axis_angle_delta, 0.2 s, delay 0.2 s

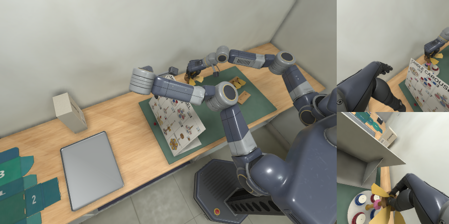R 672 -24 211, 20 1 -98, 58 80 12, 0, tips 14 36 124, 16 53 126, 7 45 63, -10 43 56, -22 42 51. L 602 290 417, 2 -23 -97, -93 35 -10, 96, tips 15 12 123, 21 -106 124, 4 -106 125, -13 -107 122, -28 -104 102. Base. Camera 198 537 981, 39 -33 -86, -60 -80 4

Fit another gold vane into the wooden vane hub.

right position: 0.0 -0.1 1.5; rotation: 0.74 -0.65 -0.20 0.1; gripper: 1.2; thumb: 0.1 -0.8 0.0; index: -0.2 1.3 -0.1; middle: 0.0 -0.2 0.8; ring: 0.0 -0.2 0.6; little: 0.0 -0.1 0.3
left position: 0.0 0.0 0.0
